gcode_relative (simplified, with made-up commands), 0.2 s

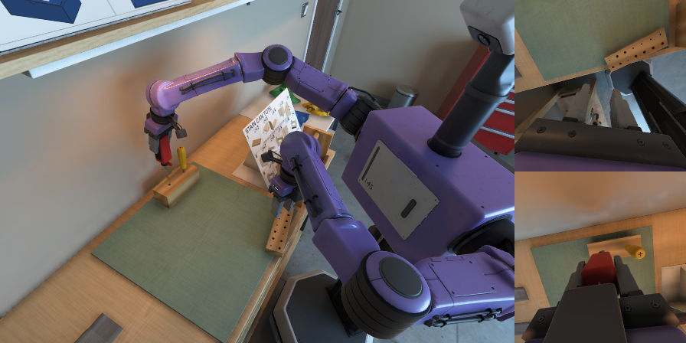R 646 -462 277, 18 -19 -96, -72 -70 0, 46. L 343 -109 278, 7 3 -100, -95 -30 -8, 36. Base. Camera 600 297 874, -28 -66 -70, -95 30 9

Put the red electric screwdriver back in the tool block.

T1 G91 G1 X-0.2 Y-0.2 Z-8.5 A0.0 B0.0 C0.0 S36.2
